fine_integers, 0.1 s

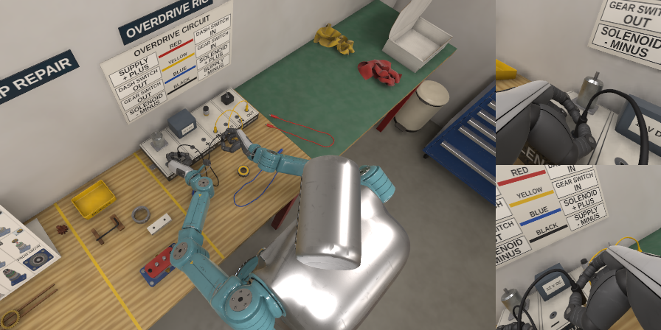R 565 -105 150, 65 61 -44, 71 -71 6, 2, tips 18 35 106, 19 58 107, 7 45 62. L 678 24 52, 73 -54 -43, -64 -75 -14, 0, tips 24 -36 106, 21 -57 108, 7 -45 63. Base. Camera 78 305 1141, 30 -37 -88, -68 -73 8
56504,-10515,15043,-22035,-9569,-14016,161,1756,3473,10631,1874,5770,10736,651,4498,6224,67805,2432,5239,22689,-9553,15099,0,2397,-3630,10627,2056,-5723,10809,652,-4492,6291,0,0,0

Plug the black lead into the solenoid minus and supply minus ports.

56540,-10513,15036,-22038,-9567,-14011,0,1852,4066,10334,1971,5181,10448,649,4501,6215,67875,2557,5139,22702,-9525,15098,0,2497,-3630,10627,1856,-5723,10809,654,-4490,6301,3,27,0
